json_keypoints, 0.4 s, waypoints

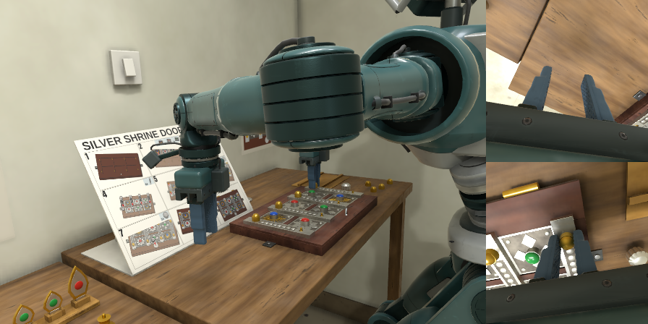R 404 -162 48, 0 0 -100, 1 -100 0, 19. L 331 410 113, 0 0 -100, 34 -94 0, 40. Base. Camera -88 834 359, 60 -77 -21, -80 -60 -5
{"right": {"points": [403.7, -161.2, 168.3, 403.8, -142.4, 48.2, 404.2, -181.2, 48.4]}, "left": {"points": [330.7, 410.5, 232.9, 341.0, 382.0, 113.0, 320.3, 438.6, 112.9]}, "base": [0.0, 0.0, 0.000]}

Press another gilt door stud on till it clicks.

{"right": {"points": [403.7, -161.0, 171.3, 403.9, -136.3, 51.2, 404.4, -187.0, 51.4]}, "left": {"points": [330.3, 410.6, 233.2, 340.7, 382.0, 113.2, 320.0, 438.7, 113.1]}, "base": [-0.3, 0.1, 0.000]}
